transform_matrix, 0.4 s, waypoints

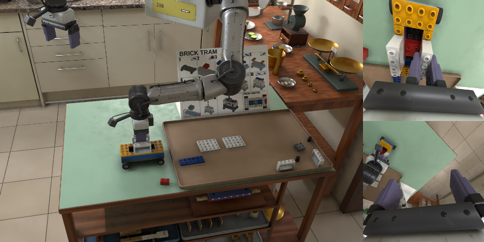R 594 -139 438, 0 0 -100, 0 -100 0, 94. L 544 121 93, 0 0 -100, -77 -64 0, 14. Base. Camera 1385 711 958, -71 -36 -61, -47 88 4
right matrix: 1.000 0.000 0.001 0.594 0.000 -1.000 0.000 -0.139 0.001 0.000 -1.000 0.438; gripper: 0.094
left matrix: 0.643 -0.766 -0.004 0.544 -0.766 -0.643 -0.002 0.121 -0.001 0.004 -1.000 0.093; gripper: 0.014
base: 0.000 0.000 0.000

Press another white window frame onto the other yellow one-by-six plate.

right matrix: 1.000 0.000 0.000 0.593 0.000 -1.000 -0.001 -0.140 0.000 0.001 -1.000 0.437
left matrix: 0.642 -0.767 -0.009 0.541 -0.767 -0.642 -0.002 0.121 -0.004 0.008 -1.000 0.085; gripper: 0.000
